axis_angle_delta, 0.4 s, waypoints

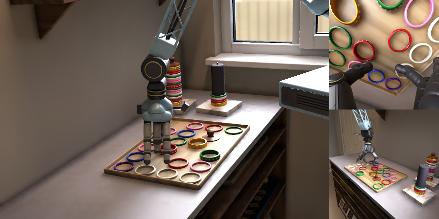R 467 488 58, 6 2 -100, -79 61 -4, 57, tips 0 -41 165, 30 124 157, 0 39 167, -30 123 158. Camera -699 1263 671, 78 -54 -33, -59 -80 -8

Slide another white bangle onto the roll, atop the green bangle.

position: -3.4 7.9 -1.6; rotation: -0.10 0.23 0.97 13.5; gripper: 5.7; thumb: 0.0 0.0 0.0; index: 0.0 0.0 0.0; middle: 0.0 0.0 0.0; ring: 0.0 0.2 -0.1
